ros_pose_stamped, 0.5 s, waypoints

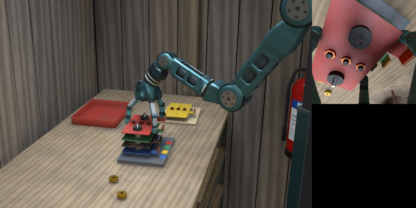R 326 -441 959, 0 0 -100, -75 66 0, 124, tips 0 -79 152, 58 33 153, -57 33 154. Base. Camera 1003 840 1555, -45 -82 -34, -87 49 0
pose: {position: {x: 0.3258, y: -0.4405, z: 0.9587}, orientation: {x: 0.411, y: -0.911, z: -0.002, w: 0.001}}
gripper: {position: 0.1241}
thumb: {thumb_x: 0.0000, thumb_y: -0.0788, thumb_z: 0.1522}
index: {index_x: 0.0576, index_y: 0.0333, index_z: 0.1532}
middle: {middle_x: -0.0568, middle_y: 0.0328, middle_z: 0.1535}
base: {forward: 0.0000, left: 0.0000, turn_left: 0.000}

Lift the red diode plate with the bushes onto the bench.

pose: {position: {x: 0.3303, y: -0.4372, z: 1.0200}, orientation: {x: 0.415, y: -0.910, z: 0.000, w: 0.001}}
gripper: {position: 0.1091}
thumb: {thumb_x: 0.0000, thumb_y: -0.0676, thumb_z: 0.1546}
index: {index_x: 0.0494, index_y: 0.0283, index_z: 0.1539}
middle: {middle_x: -0.0494, middle_y: 0.0283, middle_z: 0.1541}
